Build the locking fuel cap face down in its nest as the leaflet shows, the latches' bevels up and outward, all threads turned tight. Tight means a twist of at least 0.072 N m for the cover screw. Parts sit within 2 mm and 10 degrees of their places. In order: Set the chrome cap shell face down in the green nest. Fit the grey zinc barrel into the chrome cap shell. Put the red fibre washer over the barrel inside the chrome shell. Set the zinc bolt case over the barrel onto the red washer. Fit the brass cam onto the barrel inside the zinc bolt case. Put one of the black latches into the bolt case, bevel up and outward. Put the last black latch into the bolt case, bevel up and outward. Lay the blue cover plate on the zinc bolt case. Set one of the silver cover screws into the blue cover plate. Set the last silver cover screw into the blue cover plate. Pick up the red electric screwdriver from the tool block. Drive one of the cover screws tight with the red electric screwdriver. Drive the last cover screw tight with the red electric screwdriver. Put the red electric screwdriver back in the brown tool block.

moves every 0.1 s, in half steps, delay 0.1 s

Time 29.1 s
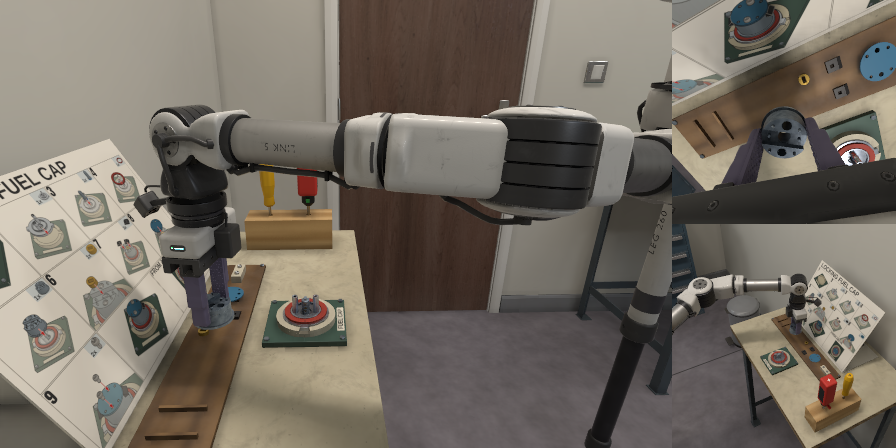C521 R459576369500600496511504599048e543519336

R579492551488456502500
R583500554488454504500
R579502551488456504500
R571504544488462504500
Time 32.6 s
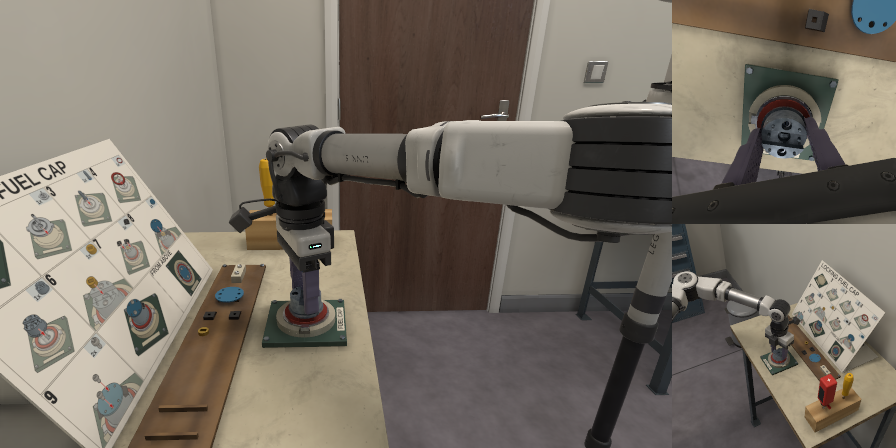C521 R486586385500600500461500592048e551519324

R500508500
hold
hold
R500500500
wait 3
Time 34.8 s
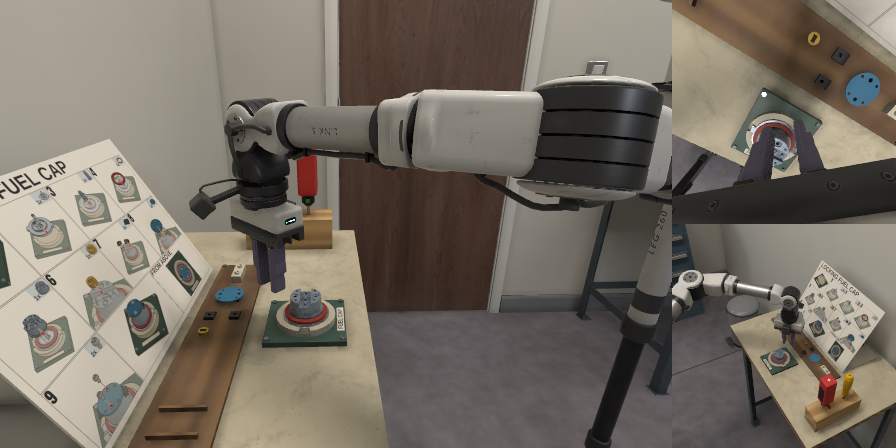C521 R468577382501600500418501558024e544515334

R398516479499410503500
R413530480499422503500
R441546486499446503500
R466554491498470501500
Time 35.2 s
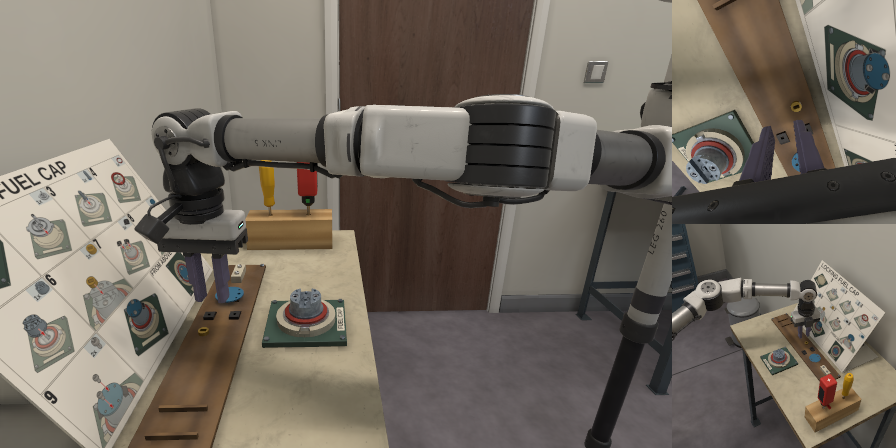C521 R450583378501600501400501505024e535521349

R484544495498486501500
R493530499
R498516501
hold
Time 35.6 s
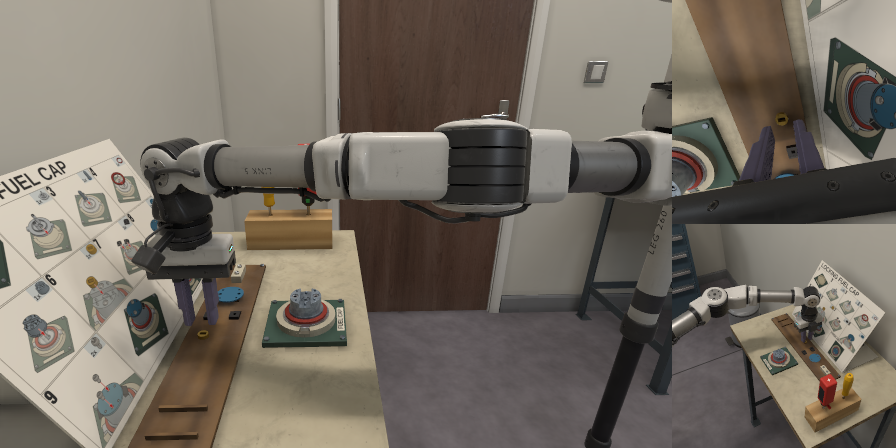C521 R448590378501600500400501499024e534525351

hold
hold
R504498482499488503500
R510498463499474503500
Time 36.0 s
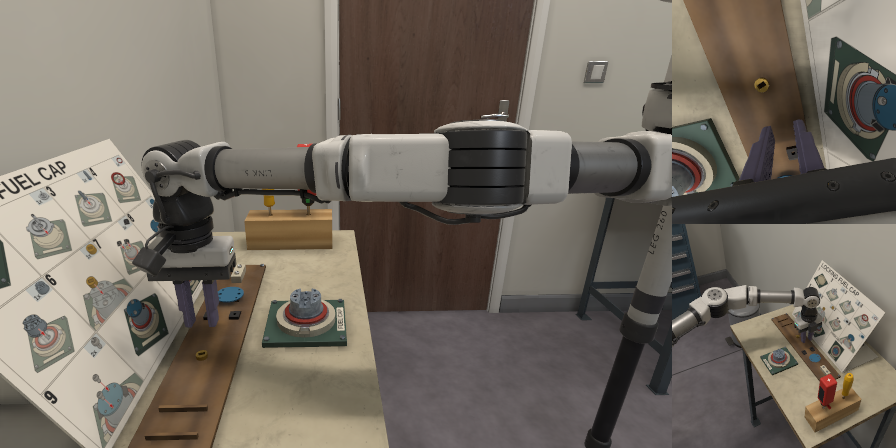C521 R448590376500600500400500496024e534525350

R512500451500466500500
R513500448500464500500
R512500458500470500500
R509500470500480500500
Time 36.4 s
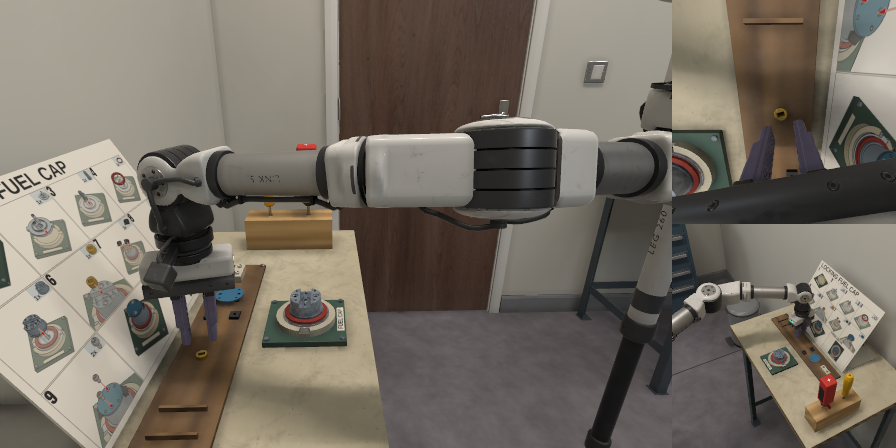C521 R451589366500600500404499472024e538524342

hold
R500500496
R500500500
hold
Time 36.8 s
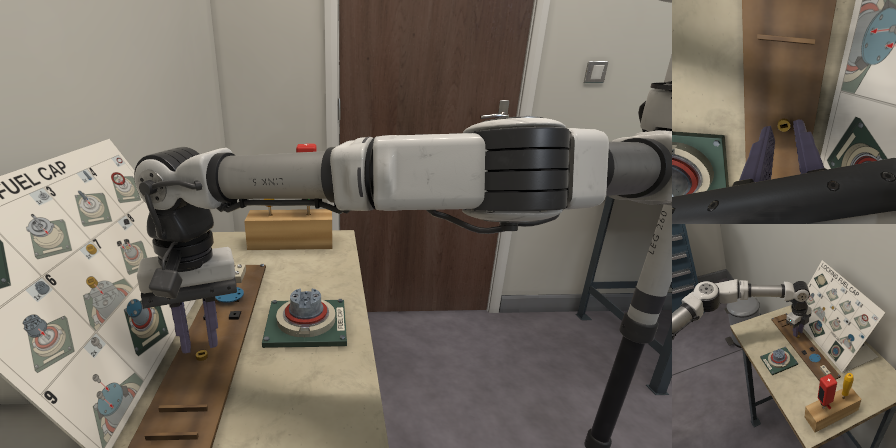C521 R451589364500600500405500468024e538524341

R500502500500498500500
R500510500
R500518500502498499500
R500518500
R498514501500500500488
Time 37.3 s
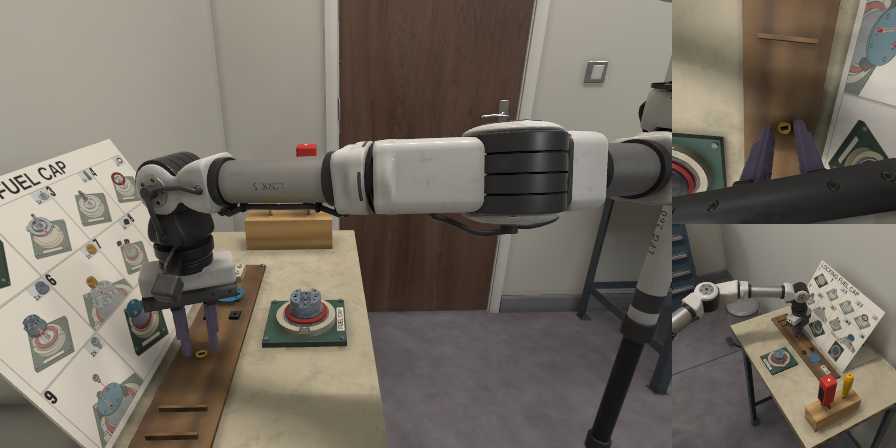C521 R451592364500600500406500467024e538525341

R500508500
R500504500
R500500500
R500496500
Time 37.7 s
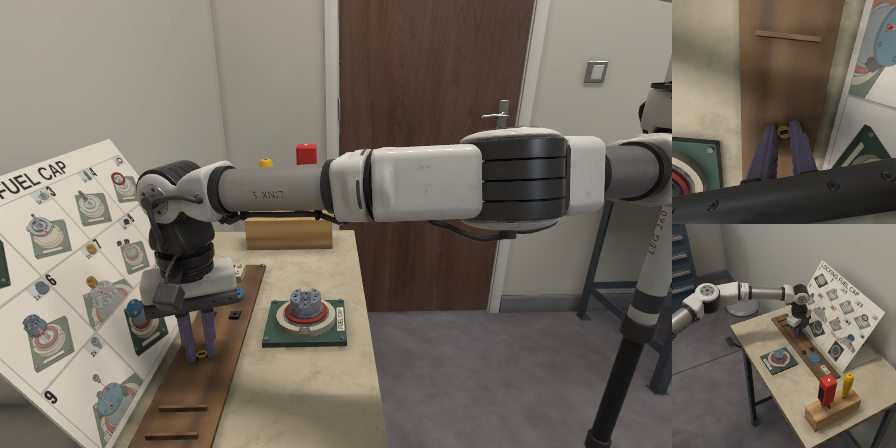C521 R451593364500600500406500467015e538526341

R500482500
R501462502500502500500
R507438505500512500500
R516426509499524498500
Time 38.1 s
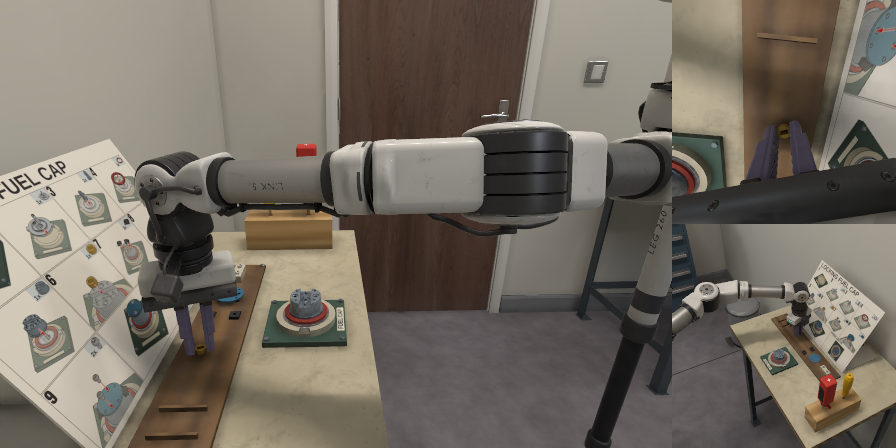C521 R452588365500600500405500468015e539522341

R531440520500548496500
R544464529502570495500
R556484534503586494500
R563494537505596493500
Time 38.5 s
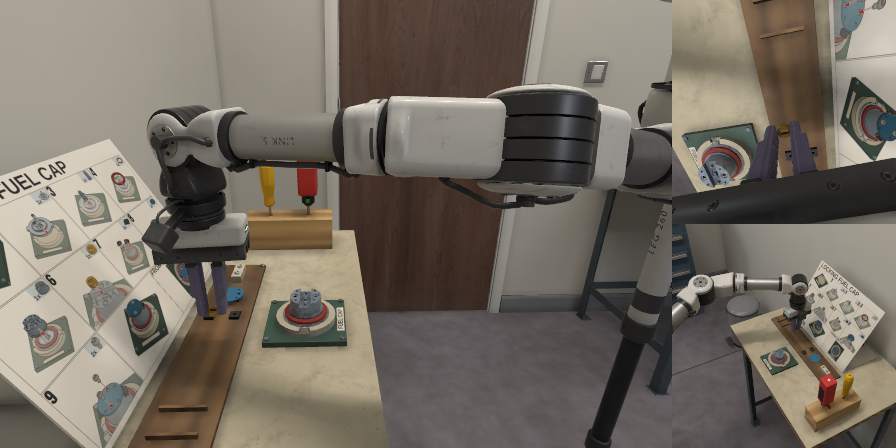C521 R459577369502600500400502509015e543516336

R566500540505602493500
R567502541505604493500
R564500541507602492500
R562502540509598491500e514514479
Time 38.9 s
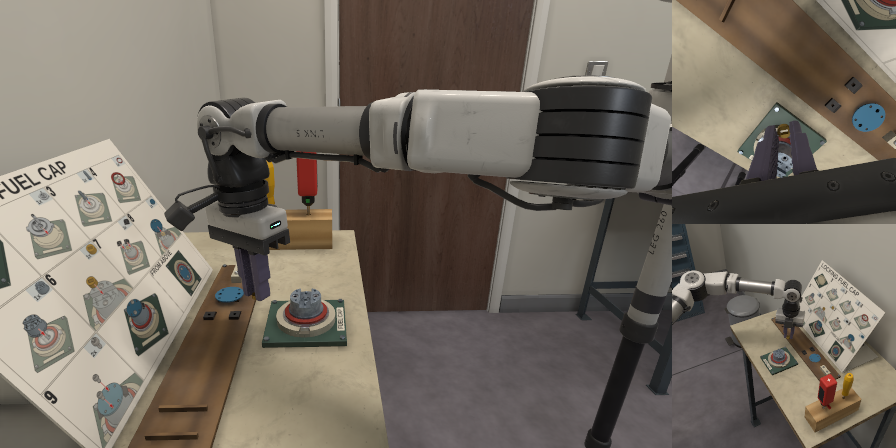C521 R473576378506600499435504575015e547515330

R554504535510586493500e510520481
R546508528508570494500
R533516519504550495500
R520522512504530498500
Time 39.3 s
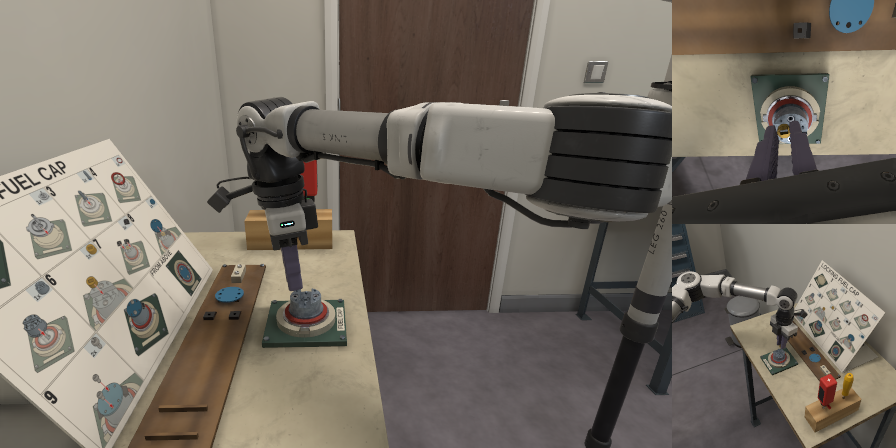C521 R485578384510599500488501599015e548519327

R507518505502514499500
R501510502
hold
hold
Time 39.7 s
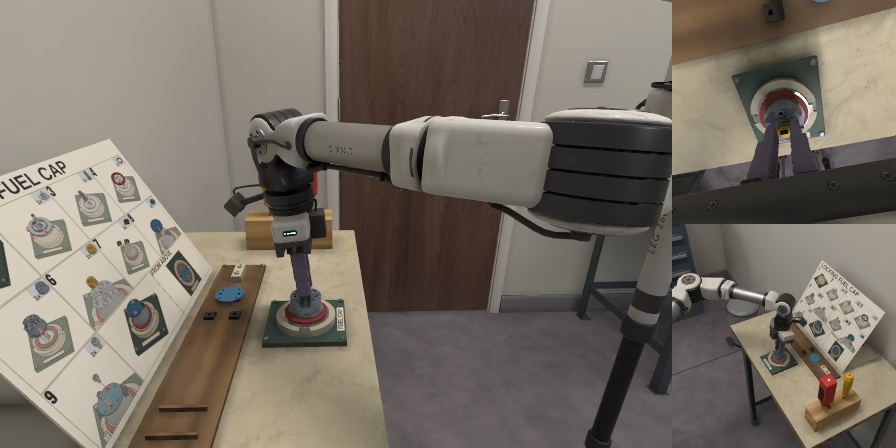C521 R486581385511599500498500600015e548520327

hold
R500502500
R500506500
R503508501501500502500
R500508500
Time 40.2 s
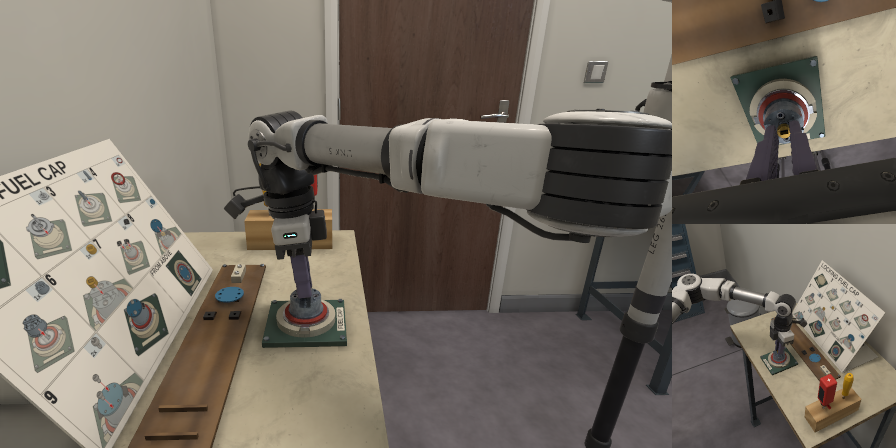C521 R486582386510599500498500600015e549521327

hold
R498502501
R498500501
R498502501500500504500
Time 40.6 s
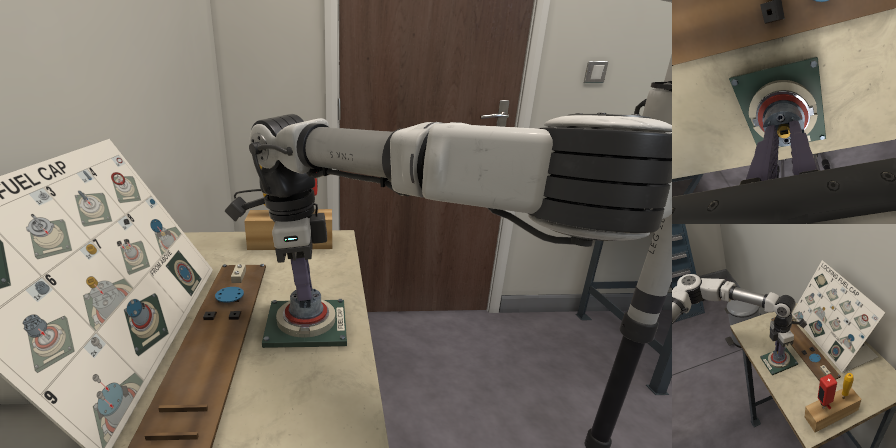C521 R486582386510600500498500600015e548521327

R500502500500500509500
R502502499500500509500
R502502499500500509500
R500502500498500510500
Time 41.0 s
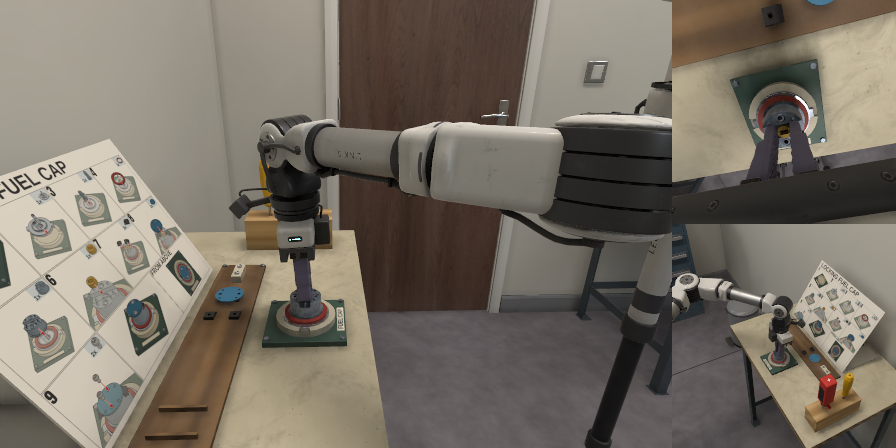C521 R486583386503600500498500600015e550521324

R500504500499500507500
hold
hold
R502502499500500500510
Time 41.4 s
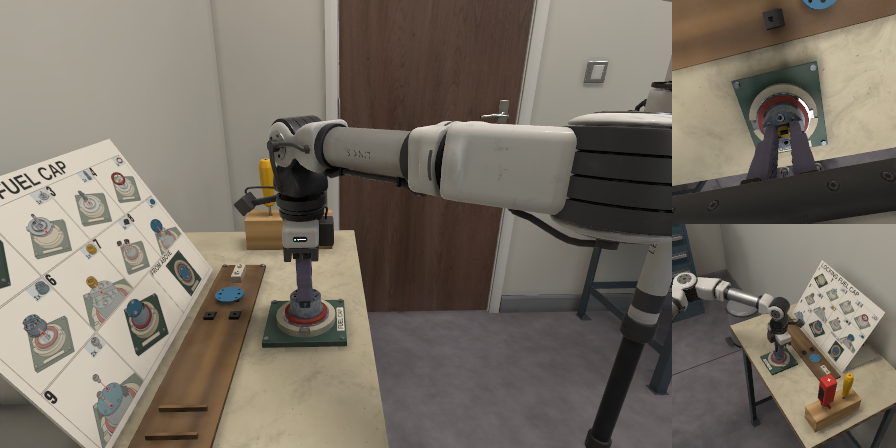C521 R486583386500600500498500600015e551520324

R502502499500500500507
hold
R500502500
hold
